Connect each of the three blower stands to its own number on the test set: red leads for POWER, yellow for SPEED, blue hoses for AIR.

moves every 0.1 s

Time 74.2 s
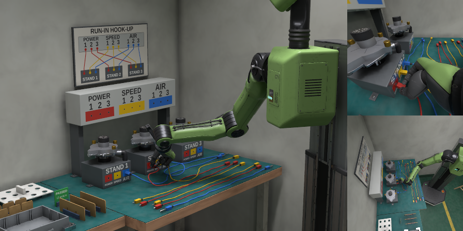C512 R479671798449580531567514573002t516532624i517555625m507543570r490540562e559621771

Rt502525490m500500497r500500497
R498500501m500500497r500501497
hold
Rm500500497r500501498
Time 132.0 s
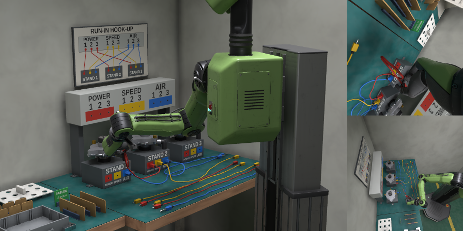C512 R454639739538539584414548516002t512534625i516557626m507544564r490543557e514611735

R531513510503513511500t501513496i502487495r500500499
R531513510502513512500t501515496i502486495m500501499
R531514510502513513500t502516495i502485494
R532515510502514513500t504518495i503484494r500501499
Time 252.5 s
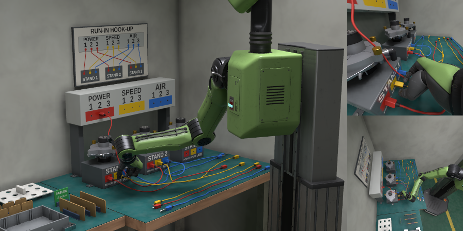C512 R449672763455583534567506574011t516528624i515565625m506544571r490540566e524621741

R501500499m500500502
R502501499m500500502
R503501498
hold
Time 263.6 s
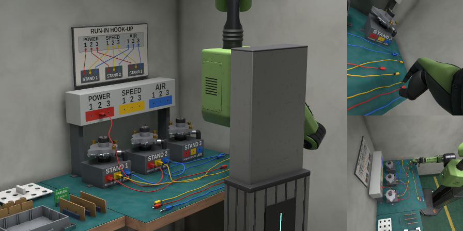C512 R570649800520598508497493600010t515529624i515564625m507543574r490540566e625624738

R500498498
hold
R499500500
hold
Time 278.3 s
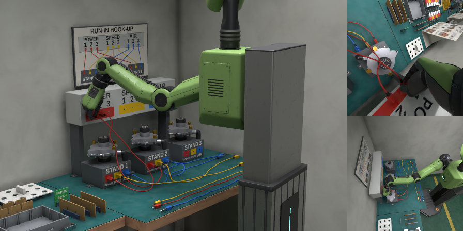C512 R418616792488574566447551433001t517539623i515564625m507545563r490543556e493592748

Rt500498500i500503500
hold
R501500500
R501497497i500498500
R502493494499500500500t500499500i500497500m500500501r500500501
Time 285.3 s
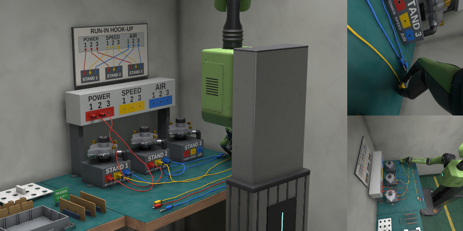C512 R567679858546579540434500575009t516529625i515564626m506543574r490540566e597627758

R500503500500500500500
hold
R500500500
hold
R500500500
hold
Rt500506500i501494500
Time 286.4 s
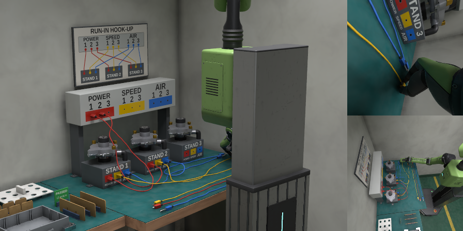C512 R567679858546579540434500575002t515534625i516559627m506543574r490540566e596627758

Rt502521492i503479491m500500497r500500497
Rt502522491i503480490
Rt501514496i502488496m500500497r500500497
Ri502489496m500500497r500500497
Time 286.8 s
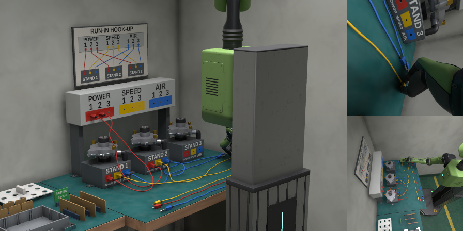C512 R568679858546579540434500575001t515535624i516558625m506544571r490540562e596627758

Rm500500497
R499496500m500500497r500500497
R498490499
R496482497501500500500t502513495i502487495m500500497r500501497
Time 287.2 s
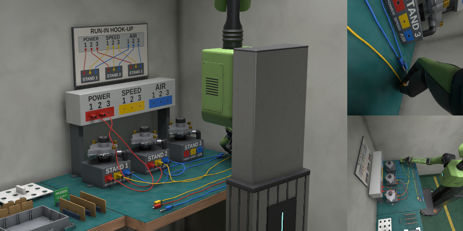C512 R567677858546579541434500575001t515535625i516558626m506544567r490540559e597627758

R493473496501500499500
R487464494501499497500m500500497r500501498
R480458491500497495500
R472456489498494491500t502515495i502487495m500501498r500501499
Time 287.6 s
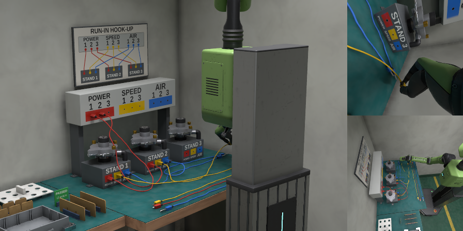C512 R560660854549576543432503573001t515535624i516558625m506544564r490542556e598626758

R465456487495490487500t503518494i503484494m500501498r500502499
R461457485492487485500t503520492i503481492
R459460484491484485500t503523491i504479491
R457462483491481486500t504525490i505476489
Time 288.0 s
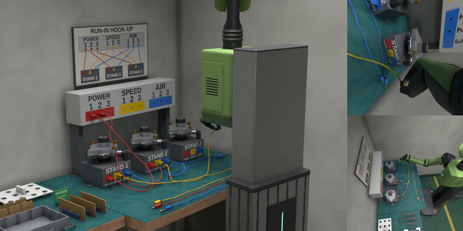C512 R543641848555569547421526555001t515536624i516558625m506545563r490543556e583626762

R455465482492479488500t504527488i505474487
R455468481495477490500
R456472481500476492500
R460477482504475494500
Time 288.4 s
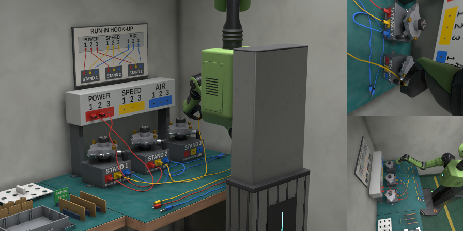C512 R524628840545563563411540523000t515536624i517558625m506545563r490543556e565625763

R465482483505475493500
R468485485504476491500t504524490i504477489
R469488487502477489500t503515495i502484494
R469490487499477488500t503512496i502488496
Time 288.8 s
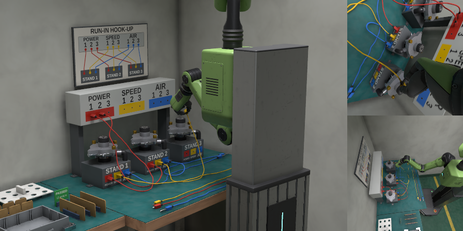C512 R511622834529555578414550497000t515536624i516558625m506545563r490543556e554626759

R468491488496478487500t502514495i502487495
R465491488492478487500t502517494i503483493
R461490487490479488500t502519493i503480492
R455490486490479489500t503522492i504478491
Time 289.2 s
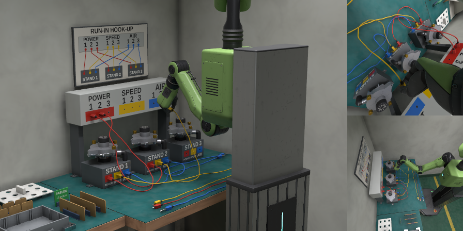C512 R493617828511560579434564460001t516536624i516558625m506545563r490543556e538618760

R449492485491477491500t503524490i505476489
R447495489494479494500t503527488i505473487
R447499497499483499500
R454501505502489501500
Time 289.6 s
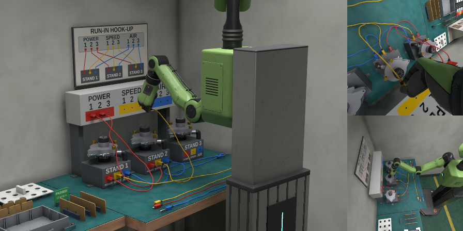C512 R469616825493565576454566440000t515536624i517558625m506545563r490543556e524605760

R466502511
R477502513501499502500
R485502510502500502500
R492501506
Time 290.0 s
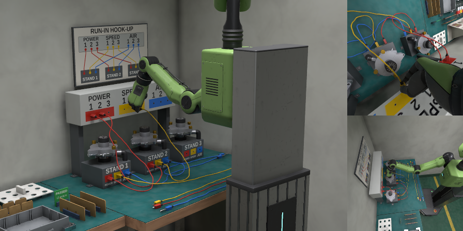C512 R460616830490563577455566440000t515537624i517558626m506545563r490543556e519597762

Rt504523491i503476489
Rt504515495i502484494
Rt504511496i501487495
hold
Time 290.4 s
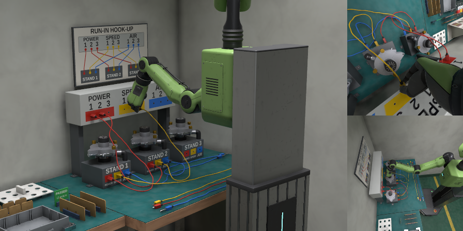C512 R460616830490563577454566440001t516535624i517558626m506545563r490543556e519597762

hold
Rt502513496
hold
hold
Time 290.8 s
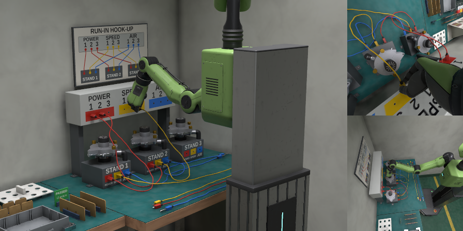C512 R460616830490563577454566440001t517535624i517558625m506545563r490543556e519597762

hold
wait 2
R498499501500502502500
R496498502501504504500
R495499502501503503500
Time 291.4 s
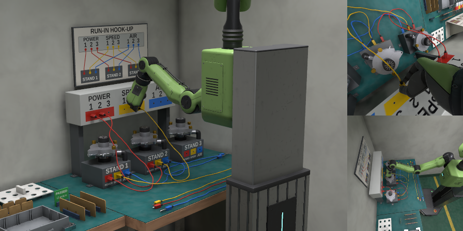C512 R459616830491562578450565443001t517535624i517558625m506545563r490543556e519597762

R496500503
R496500504
R496499504
R497499503t500516495i502485495
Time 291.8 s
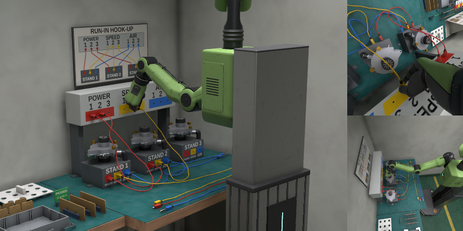C512 R458616831491562578449565443001t519535624i517558625m506545563r490543556e518595763

Rt499518493i502482493
Rt499520492i503479491
Rt499522491i504476489
Rt499524490i505474488
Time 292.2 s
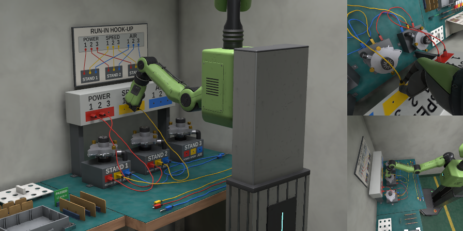C512 R458616831491562578449565443000t519536624i516558625m506545563r490543556e518595763

Rt499526489i505472487
R500500501
R502500498
R504501497
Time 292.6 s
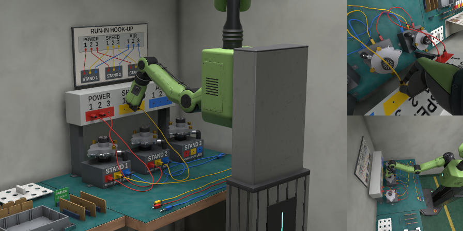C512 R458616831491562578449565443000t516536624i516558626m506545563r490543556e518596762

R504501496t500520492i504478490
R503499497t500512496i502486494
Rt500511496i502487495
hold
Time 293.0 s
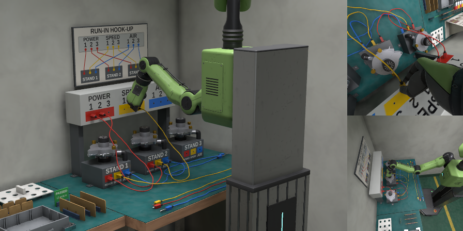C512 R459616830490562578449564443001t516536624i516558625m506545563r490543556e519598762

hold
R500500500500501500500
hold
R500501500499499499500
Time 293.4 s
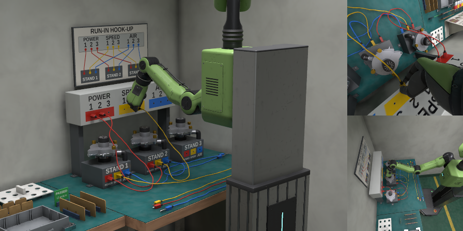C512 R459616830491562578449564443001t515535624i516558625m506545563r490543556e519598762

R499502501499498497500
R498502502
R497501503
R496500503
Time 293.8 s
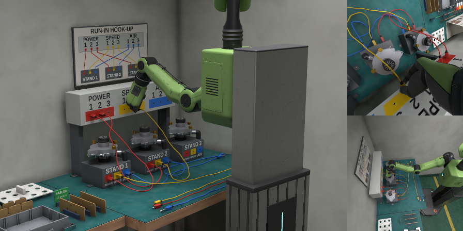C512 R458617831491563577452565441001t515535624i516558625m506545563r490543556e518596763

R496499503
R497499503t500513496i502486495
Rt500516495i503483494
Rt501519493i504480492
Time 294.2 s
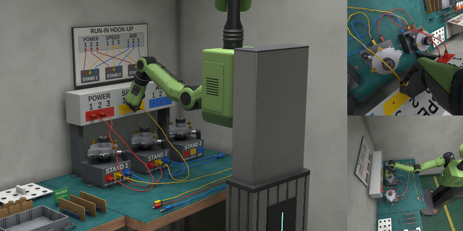C512 R458616831492563577452565441001t516536624i516558625m506545563r490543556e518594763

R498501502t501522492i504478490
Rt501524490i503475488
Rt501527488i501473486
Rt502527488
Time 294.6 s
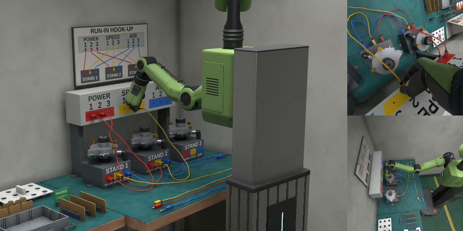C512 R458617831491563577452565442000t515536624i517557625m506545563r490543556e518594763

R498500501i504474487
R500500499
R503501497
R504500496
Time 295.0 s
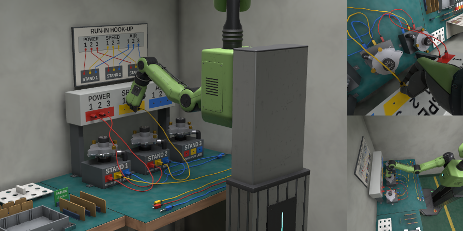C512 R458617831491563577451565442000t514536624i516557625m506545563r490543556e518595763

R504500496t504519493i503481492
Rt504512497i502488496
R501500499
Rt503513496
